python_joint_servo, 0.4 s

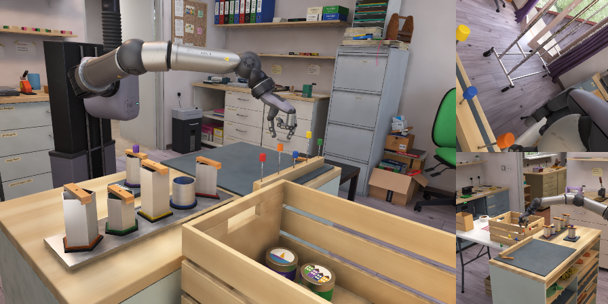R joints 112 27 59 52 -79 -51 29, 706 -187 152, 3 1 -100, 100 -7 3, 16, tips 12 20 104, 13 59 105, 5 37 62, -9 34 56. Torso joints 736. Base. Camera 810 -1016 340, -28 92 -28, 95 30 5
arm.servo_j([1.950, 0.471, 1.025, 0.906, -1.382, -0.891, 0.515])
arm.gripper.move(0.016)
arm.move_thumb(0.012, 0.020, 0.104)
arm.move_index(0.013, 0.059, 0.105)
arm.move_middle(0.005, 0.037, 0.062)
arm.move_ring(-0.009, 0.034, 0.056)
torso.move(0.736)
base.move(0.000, 0.000, 0.000)

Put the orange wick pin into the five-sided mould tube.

arm.servo_j([1.922, 0.478, 0.998, 0.935, -1.400, -0.839, 0.549])
arm.move_index(0.013, 0.060, 0.105)
